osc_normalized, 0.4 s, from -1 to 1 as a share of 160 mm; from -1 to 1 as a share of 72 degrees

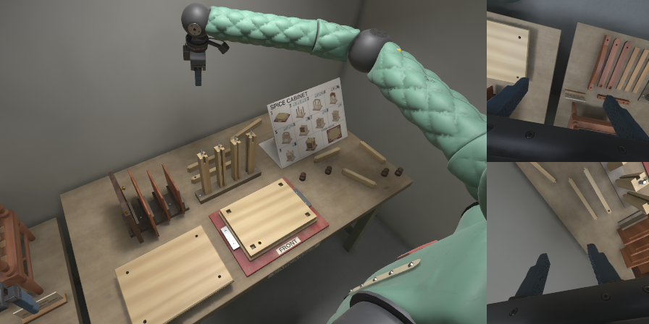R 970 15 459, 24 -1 -97, -89 41 -22, 56. L 491 677 376, 0 0 -100, 0 100 0, 110. Base. Camera 128 357 998, 57 -36 -74, -53 -85 1

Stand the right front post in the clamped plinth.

[-0.426, -0.349, -0.313, -0.035, 0.072, 0.186, -0.02, 0.000, 0.000, 0.000, 0.000, 0.000, 0.000, -1.00, 0.000, 0.000, 0.000]
